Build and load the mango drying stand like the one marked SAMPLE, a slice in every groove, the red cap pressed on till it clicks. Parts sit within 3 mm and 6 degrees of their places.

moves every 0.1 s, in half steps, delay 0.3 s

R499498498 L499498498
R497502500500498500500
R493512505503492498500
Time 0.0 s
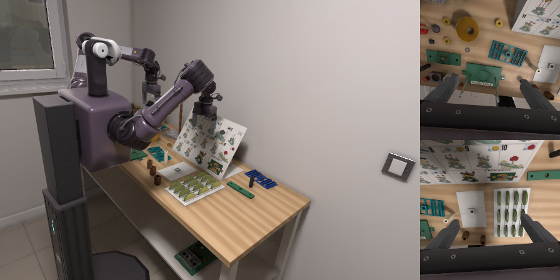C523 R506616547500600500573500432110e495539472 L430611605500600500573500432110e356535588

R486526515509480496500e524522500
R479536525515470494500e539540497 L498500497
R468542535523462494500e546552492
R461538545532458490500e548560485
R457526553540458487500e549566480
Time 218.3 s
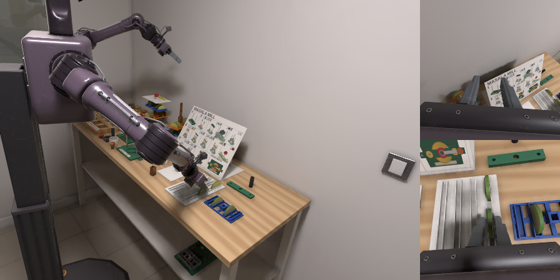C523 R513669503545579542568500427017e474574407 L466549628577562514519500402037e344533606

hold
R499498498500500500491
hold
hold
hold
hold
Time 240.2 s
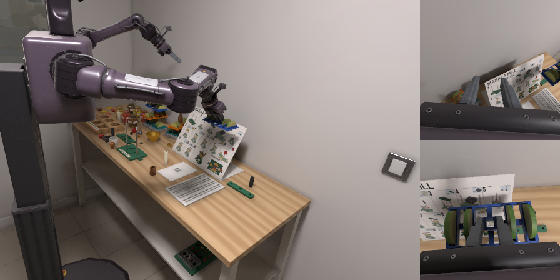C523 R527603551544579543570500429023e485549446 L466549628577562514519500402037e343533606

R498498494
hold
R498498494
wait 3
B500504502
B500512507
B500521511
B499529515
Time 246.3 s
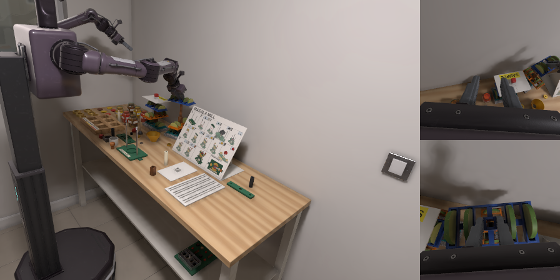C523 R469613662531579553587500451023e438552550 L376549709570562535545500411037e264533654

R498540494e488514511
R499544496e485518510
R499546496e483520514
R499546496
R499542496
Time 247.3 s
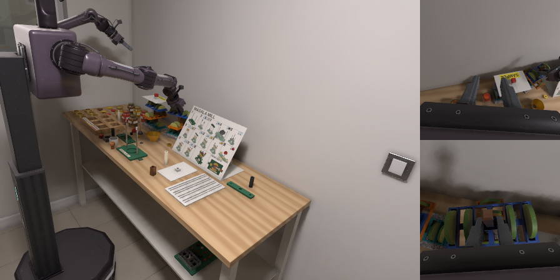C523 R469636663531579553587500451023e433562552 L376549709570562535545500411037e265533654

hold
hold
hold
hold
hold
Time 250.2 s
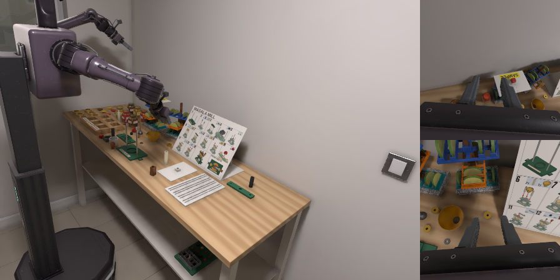C523 R453635607530579554587500451038e449561499 L376549709570562535545500411037e264533654

R496538397
R496540397500498500500
R494538399
R494538399
R494538399
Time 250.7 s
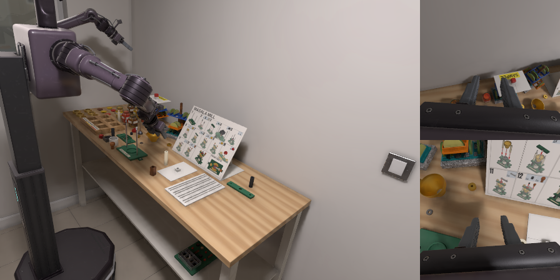C523 R451647577529579554588500453038e441556470 L376549709570562535545500411037e265533654

R494540399500498500500
R492538400
R494534409
R496528422
R498520445
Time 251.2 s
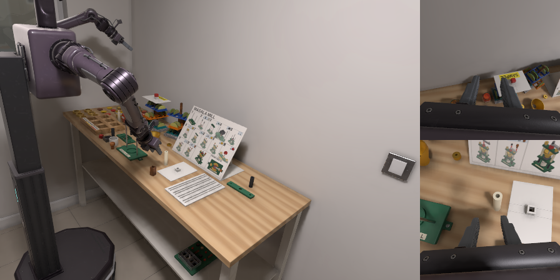C523 R449657552529579554589500454038e434550459 L376549709570562535545500411037e265533654

R497512468
R497506485
hold
hold
hold
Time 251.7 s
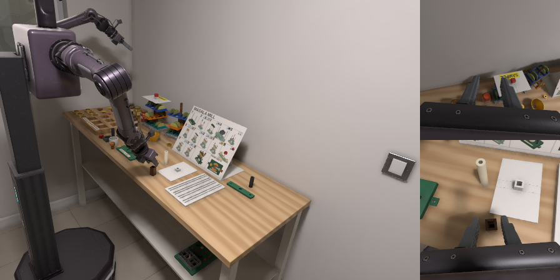C523 R448663536529579555589500454038e431546454 L376549709570562535545500411037e265533654

hold
hold
R500500500
R500500503
R500500503
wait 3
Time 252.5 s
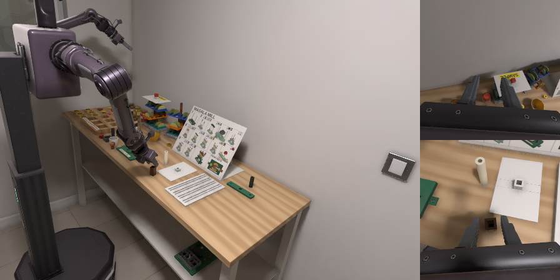C523 R448663537529579554589500454038e431546454 L376549709570562535545500411037e265533654

R499506498502498499500
R499514498
R498526497
R499532498
R499528498
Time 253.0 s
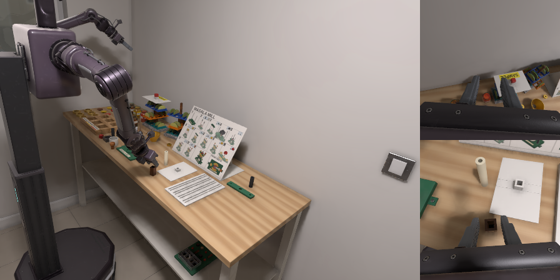C523 R449664537529578555589500454038e431547455 L376549709570562535545500411037e265533654

R499518498500498500500
R498508497
hold
hold
R499498498500500500463
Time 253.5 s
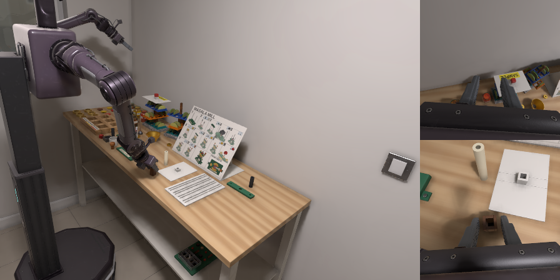C523 R449671537528578556589500455038e433552458 L376549709570562535545500411037e265533654

hold
hold
hold
hold
hold
hold
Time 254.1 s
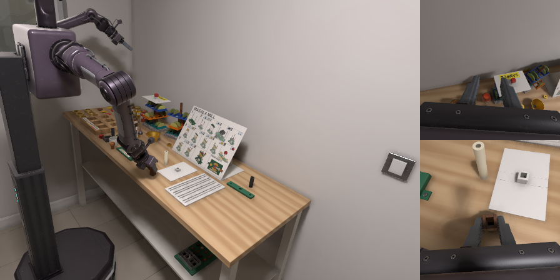C523 R449671536528578555589500455022e433552458 L376549709570562535545500411037e265533654

hold
R499488498
R500474500
R500450500500502500500
R500428503
R501416519
R505416541500500500500
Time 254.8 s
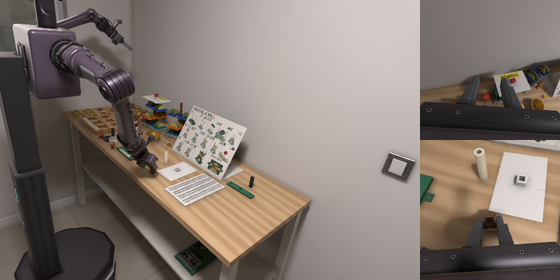C523 R449667537528578555589500455022e432550457 L376549709570562535545500411037e265533654

R508430566
R511444585500502500500
R514454596
R515458597
R514458596e544534555
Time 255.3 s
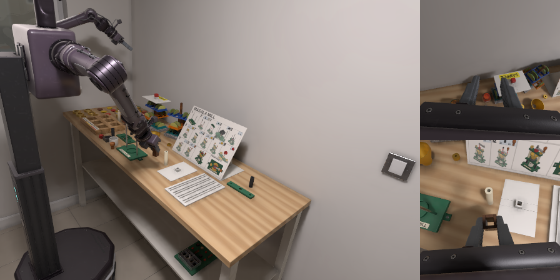C523 R450647548528579555589500454022e428541451 L376549709570562535545500411037e265533654

R511456595
R514454598500502500500
R512456597
R512456597
R513458594
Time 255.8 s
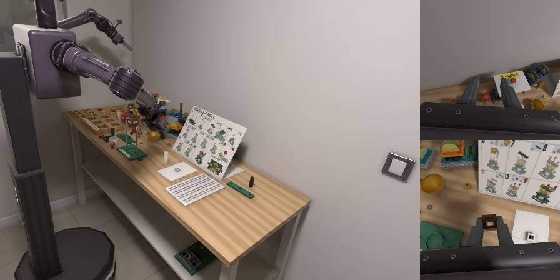C523 R455635575529579555588500453022e438549463 L376549709570562535545500411037e265533654

R513458594
R513456594
R513456594502502499500
R513458594e510494601
R513456594
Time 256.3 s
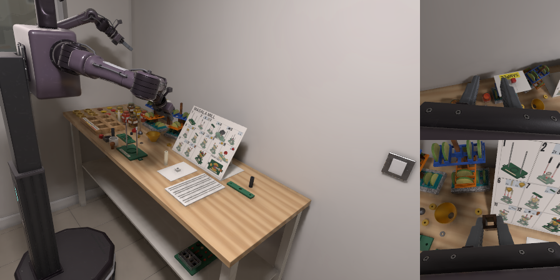C523 R459624602529579554588500453022e448554487 L376549709570562535545500411037e265533654

R513456594
R513458594500502500500
R514456593
R513456591
R513458591
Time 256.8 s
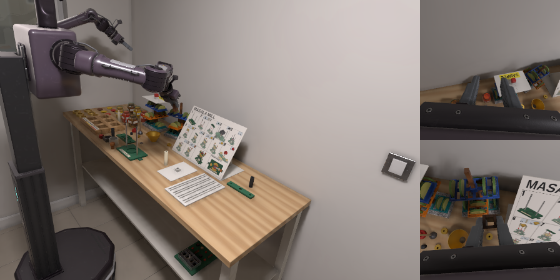C523 R463612629530579554588500452022e451553513 L376549709570562535545500411037e264533654

R513458587e460470599
R511464578502502499500e458470589
R509482557
R507504537
R506516515
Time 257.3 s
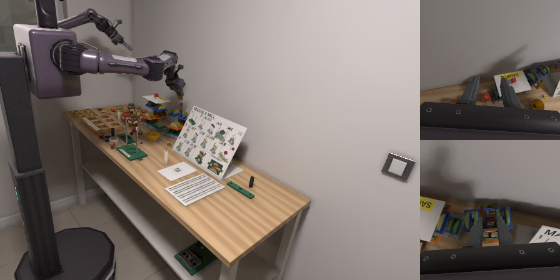C523 R467601655530579554587500451022e444547539 L376549709570562535545500411037e264533654

R503520500
R501512494
hold
R497500495
hold
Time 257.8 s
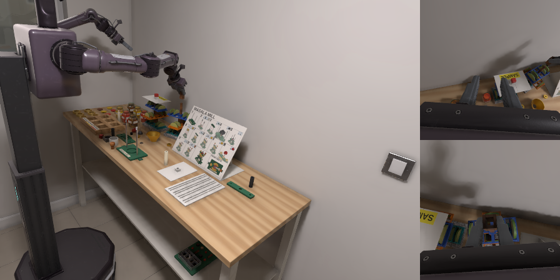C523 R469604663531578554587500450022e438547550 L376549709570562535545500411037e264533654

R498500497
R497508495
R495516493
R497522492 L501498494
R498524494
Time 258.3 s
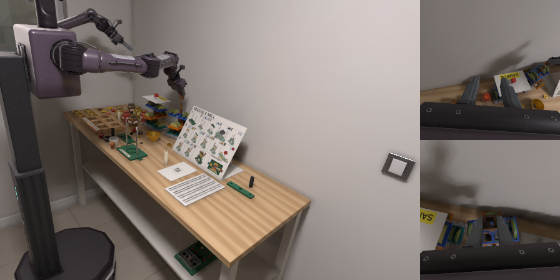C523 R469604663531578554587500450022e438547550 L376549709570562535545500411037e264533654

R499524496
R499522496
R499528496
R498540497
R498552497
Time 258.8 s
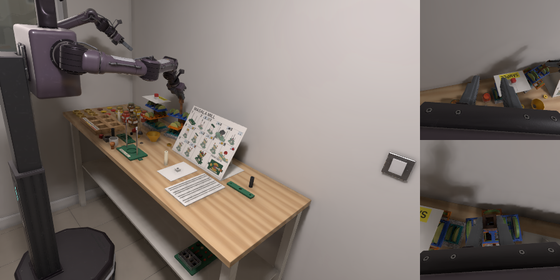C523 R468611662531578554587499450022e438550549 L376549709570562535545500411037e264533654

R498560497
R497552495
R497536495
R497522495
R498514497500500500515
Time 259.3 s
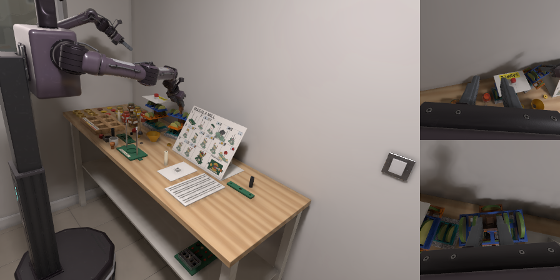C523 R468624662531579554587500450022e436556550 L376549709570562535545500411037e264533654

hold
hold
hold
hold
hold
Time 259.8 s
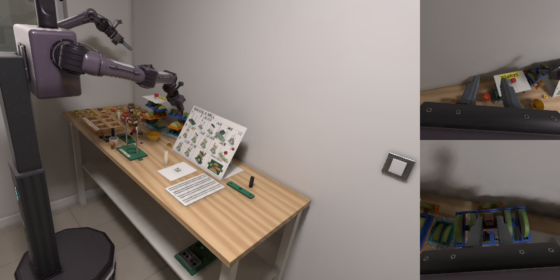C523 R468629662531578554587500450022e435559551 L376549709570562535545500411037e264533654

hold
hold
hold
hold
R500498493e495492511
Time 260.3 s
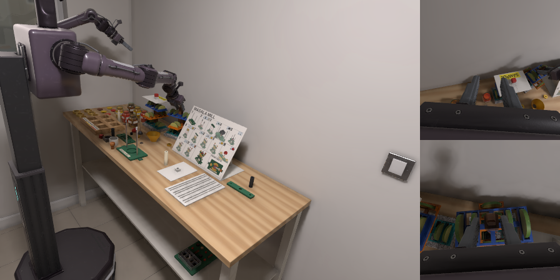C523 R468629663531579554587500450037e435559551 L376549709570562535545500411037e264533654

R501496492
R500496493
hold
hold
R497488490
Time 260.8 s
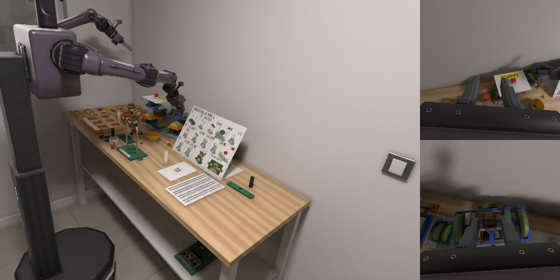C523 R469629662531578554587500450037e435558551 L376549709570562535545500411037e264533654

R492478481
R485458469
R478446455500498500500
R466446438498492501500
R458456424498484501500
